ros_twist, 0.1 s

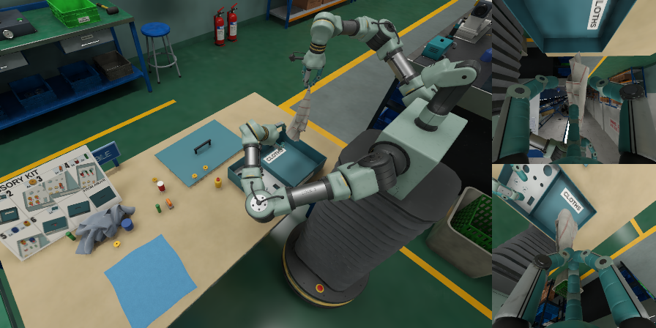R 491 -28 460, 0 0 -100, 26 -97 0, 0, tips 0 -8 148, 2 4 145, -7 3 148. L 456 158 290, 1 -80 -60, 87 30 -39, 56, tips 0 36 146, 31 -18 146, -31 -18 146. Base. Camera -1 855 1062, 43 -47 -77, -69 -72 5

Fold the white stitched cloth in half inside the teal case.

right_twist: {linear: {x: 0.009, y: 0.002, z: -0.002}, angular: {x: -0.01, y: 0.01, z: 0.62}}
right_gripper: {position: 0.046}
right_thumb: {thumb_x: 0.000, thumb_y: 0.000, thumb_z: 0.000}
right_index: {index_x: 0.000, index_y: 0.000, index_z: 0.000}
right_middle: {middle_x: 0.000, middle_y: 0.000, middle_z: 0.000}
left_twist: {linear: {x: -0.005, y: -0.015, z: 0.004}, angular: {x: -0.06, y: 0.04, z: 0.00}}
left_gripper: {position: 0.056}
left_thumb: {thumb_x: 0.000, thumb_y: 0.000, thumb_z: 0.000}
left_index: {index_x: 0.000, index_y: 0.000, index_z: 0.000}
left_middle: {middle_x: 0.000, middle_y: 0.000, middle_z: 0.000}
cmd_vel: {linear: {x: 0.000, y: 0.000}, angular: {z: 0.00}}
